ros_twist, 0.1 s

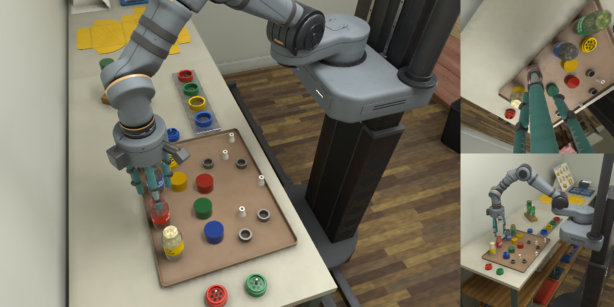R 599 187 127, 0 -1 -100, 0 -100 1, 59. Base. Camera 588 718 766, -21 -67 -71, -95 31 0

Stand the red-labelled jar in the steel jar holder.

twist: {linear: {x: -0.001, y: 0.005, z: -0.008}, angular: {x: 0.00, y: 0.00, z: 0.00}}
gripper: {position: 0.059}
cmd_vel: {linear: {x: 0.000, y: 0.000}, angular: {z: 0.00}}
